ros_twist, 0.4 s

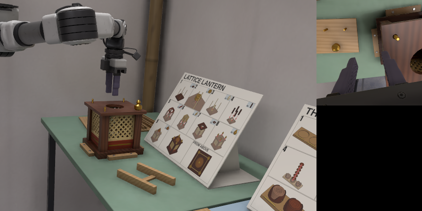R 623 -23 182, 0 0 -100, 11 -99 0, 42. Base. Camera 160 -1197 420, 48 85 -22, 88 -47 9

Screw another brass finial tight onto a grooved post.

twist: {linear: {x: -0.040, y: 0.206, z: -0.112}, angular: {x: 0.00, y: 0.00, z: 1.38}}
gripper: {position: 0.042}
cmd_vel: {linear: {x: 0.000, y: 0.000}, angular: {z: 0.000}}
